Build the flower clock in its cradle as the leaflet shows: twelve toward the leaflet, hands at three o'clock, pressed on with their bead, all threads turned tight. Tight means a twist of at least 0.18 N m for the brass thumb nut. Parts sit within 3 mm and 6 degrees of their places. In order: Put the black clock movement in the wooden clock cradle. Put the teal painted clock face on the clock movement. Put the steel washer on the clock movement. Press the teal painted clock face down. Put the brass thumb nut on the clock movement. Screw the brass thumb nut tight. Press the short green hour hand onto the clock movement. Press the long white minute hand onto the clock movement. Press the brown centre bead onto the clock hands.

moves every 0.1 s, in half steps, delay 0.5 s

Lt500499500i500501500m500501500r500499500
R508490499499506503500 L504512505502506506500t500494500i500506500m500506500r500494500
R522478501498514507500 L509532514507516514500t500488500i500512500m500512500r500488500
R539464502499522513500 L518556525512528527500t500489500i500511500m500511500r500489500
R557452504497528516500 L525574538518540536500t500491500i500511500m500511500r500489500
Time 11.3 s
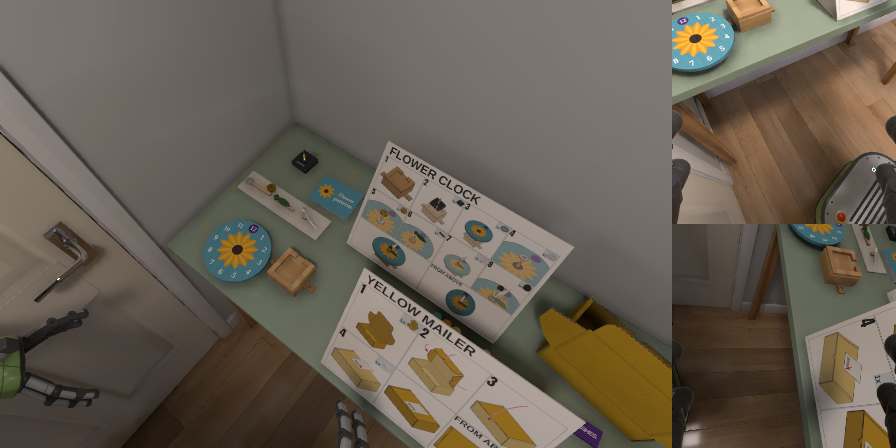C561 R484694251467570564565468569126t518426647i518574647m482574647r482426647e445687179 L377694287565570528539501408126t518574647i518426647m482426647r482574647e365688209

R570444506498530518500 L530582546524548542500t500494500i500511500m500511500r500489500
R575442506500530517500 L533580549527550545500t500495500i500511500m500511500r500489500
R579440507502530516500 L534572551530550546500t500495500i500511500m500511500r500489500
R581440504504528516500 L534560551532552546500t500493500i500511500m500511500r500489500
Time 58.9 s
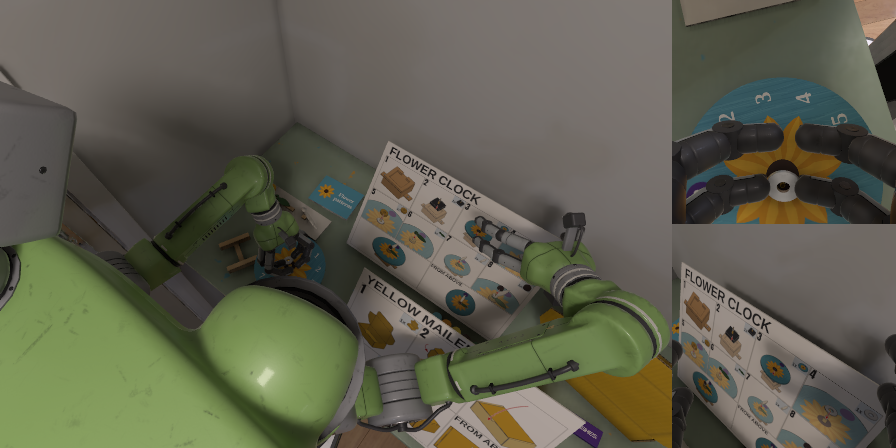C561 R569660332497557582600500504126t518426647i518574647m482574647r482426647e512673271 L465725344526590465419500441006t518514629i518492629m482484630r482515630e396669310

L498504496532500516500
L499506498533500515500
L499506498529500515500
L498506496524500513500
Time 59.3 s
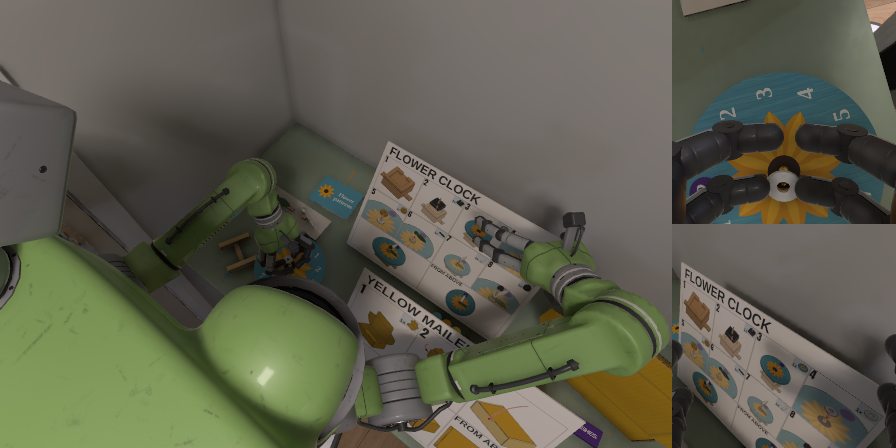C561 R569660332497557582600500504126t518426647i518574647m482574647r482426647e512673271 L465725344520595475419501441006t518514629i518492629m482484630r482515630e395669308

L499502498514500507500
hold
hold
hold
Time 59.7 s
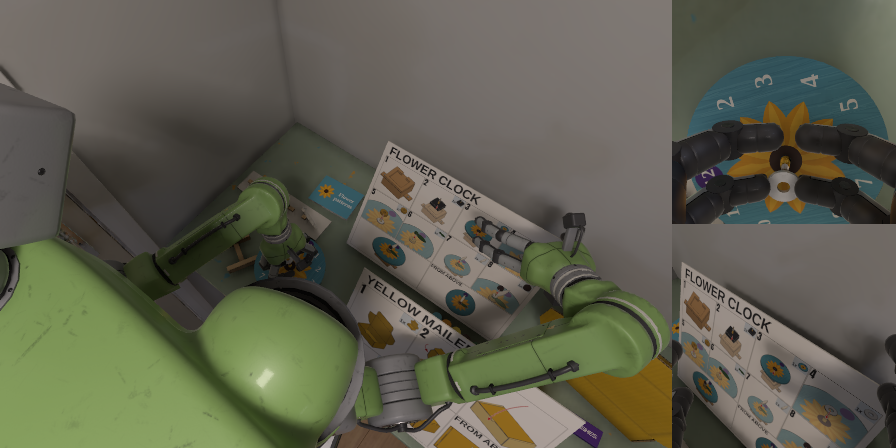C561 R569660332497557582600500504126t518426647i518574647m482574647r482426647e512673271 L465727344508600498419505441006t518514629i518492629m482484630r482515630e394670306

L497500499
L497502497
L497504497
L497508497
L497510499
L497512499
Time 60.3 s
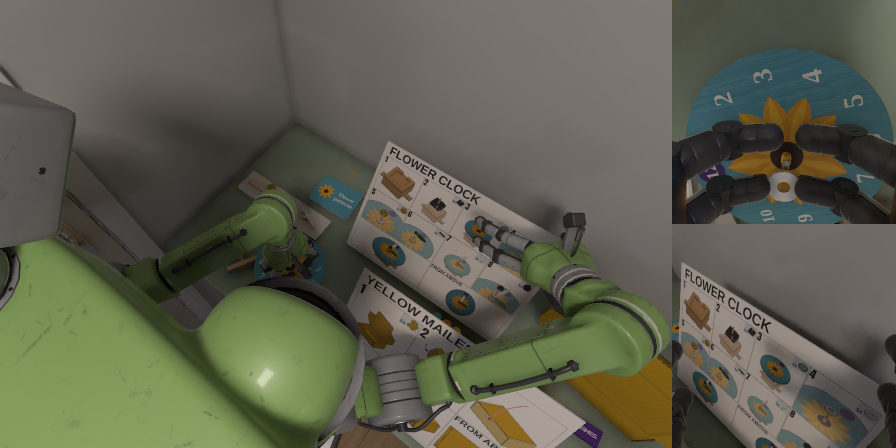C561 R569660332497557582600500504126t518426647i518574647m482574647r482426647e512673271 L465727344505600504419506442006t518514629i518492629m482484630r482515630e394670306

L497512499
L499510498
L499508498
L497510499
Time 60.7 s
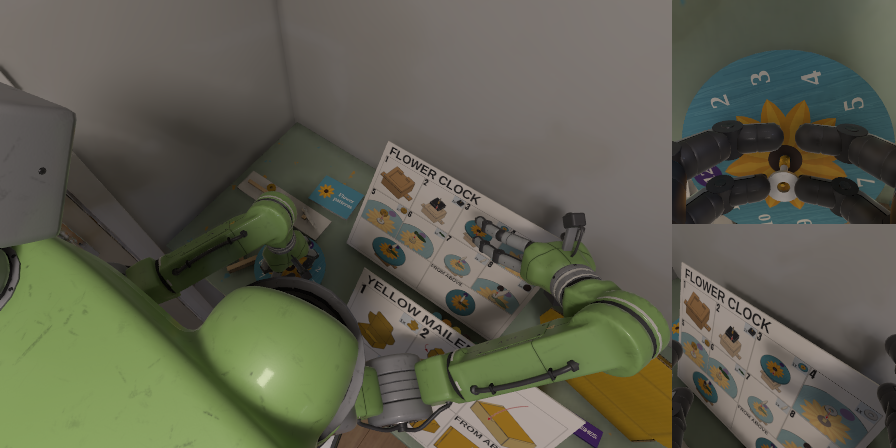C561 R569660332497557582600500504126t518426647i518574647m482574647r482426647e512673271 L465729344505600504419506442006t518514629i518492629m482484630r482515630e393671306

L496512500
L497512499
L497510499
L497512499
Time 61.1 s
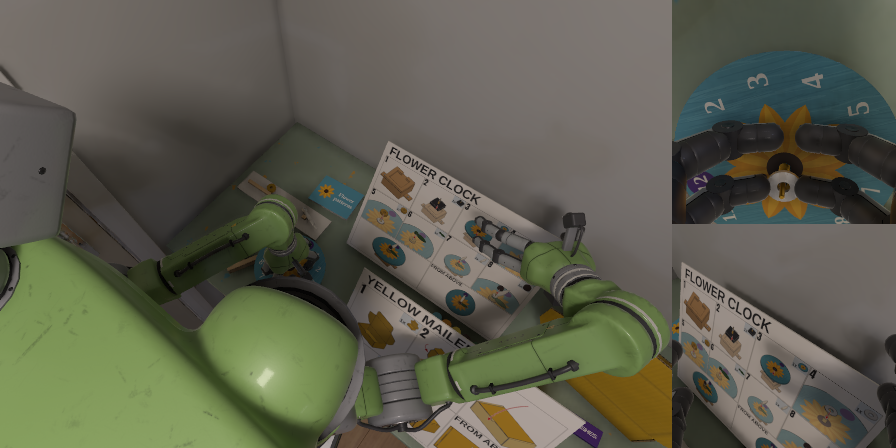C561 R569660332497557582600500504126t518426647i518574647m482574647r482426647e512673271 L465731344505600504419506442006t518514629i518492629m482484630r482515630e393671306

L497508499
L497506499
hold
hold
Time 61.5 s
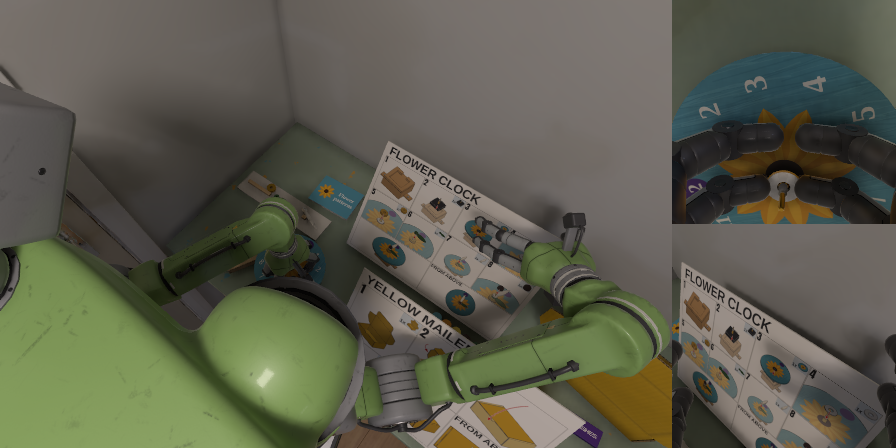C561 R569660331497557582600500504126t518426647i518574647m482574647r482426647e512673271 L465734344505600504419506442006t518514629i518492629m482484630r482515630e393672306

Lr500495498
Lt500502500i500497500m500503498r500498498
Lt500506501i500490502m500497500r500504500
Lt500509501i500486502m500493500r500508500
